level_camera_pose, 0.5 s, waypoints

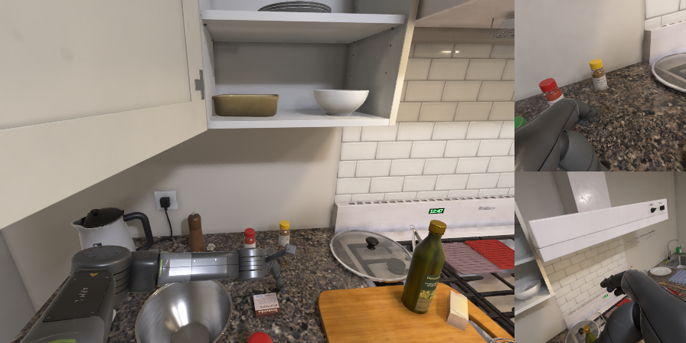R 437 -86 109, -39 54 74, 76 -27 60, 96, tips 15 -12 123, 21 106 124, 4 106 125, -13 107 122, -28 104 102. L 70 560 591, 43 89 14, 8 11 -99, 95, tips 15 8 124, 21 -102 125, 4 -102 126, -13 -102 122, -28 -100 105. Head 40 20. Camera 611, 0 34 94, 100 0 0
R609479277461554574576473560096t500500500i500500500m500500500r500500500l500500500 L518640398543589514508511401095t500500500i500500500m500500500r500500500l500500500 E500500

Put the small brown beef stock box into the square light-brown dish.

L509639384536593512513508401096l500498499
